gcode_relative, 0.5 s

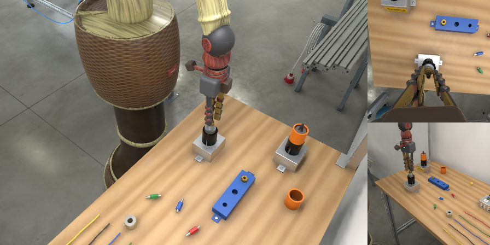R 463 -177 170, 0 -1 -100, 0 -100 1, 22. Base. Camera 738 -794 883, -35 57 -74, 85 52 0

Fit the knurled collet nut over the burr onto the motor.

G91 G1 X-2.4 Y-10.8 Z47.0 A0.0 B0.0 C3.0 S51.5
